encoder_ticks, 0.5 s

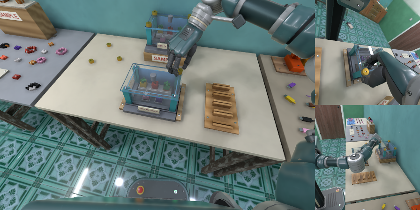R joints 100 37 -93 84 135 -89 -83, 498 -67 122, 0 1 -100, -64 77 1, 32, tips 15 23 125, 24 70 126, 6 70 126, -10 40 66, -21 39 59. Torso joints 525. Base. Head 2 57. Camera 124 -1 453, 54 2 -84, 4 -100 0
3189,2471,985,2999,3582,1041,1103,32,15,23,125,24,70,126,6,70,126,-10,40,66,-21,39,59,525,0,0,2048,2073,2694

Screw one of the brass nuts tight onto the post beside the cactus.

3228,2298,901,2873,3548,755,581,32,15,23,125,24,71,126,6,70,125,-10,40,66,-21,39,59,526,0,0,2048,2072,2694
